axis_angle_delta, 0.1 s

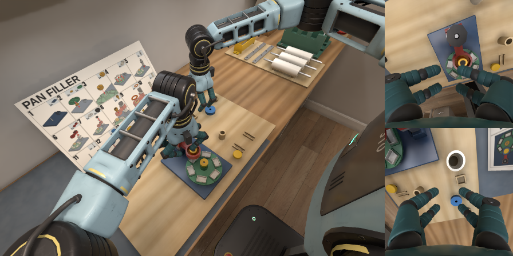R 519 -106 128, -1 0 -100, 97 -24 -1, 35, tips 19 -26 131, 19 26 131, -19 26 131, -19 -26 131. L 425 78 139, 0 -1 -100, -34 -94 1, 24, tips 19 20 109, 19 -20 109, -19 -20 109, -19 20 109. Base. Camera 204 261 608, 43 -43 -79, -74 -67 -3

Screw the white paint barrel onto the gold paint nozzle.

right position: 2.4 5.1 -0.5; rotation: 0.01 -0.02 1.00 21.5; gripper: 3.5; thumb: 0.0 0.0 0.0; index: 0.0 0.0 0.0; middle: 0.0 0.0 0.0; ring: 0.0 0.0 0.0
left position: 1.1 6.3 1.3; rotation: 0.43 0.89 0.16 0.3; thumb: 0.0 0.0 0.0; index: 0.0 0.0 0.0; middle: 0.0 0.0 0.0; ring: 0.0 0.0 0.0
base: 0.0 0.0 0.0
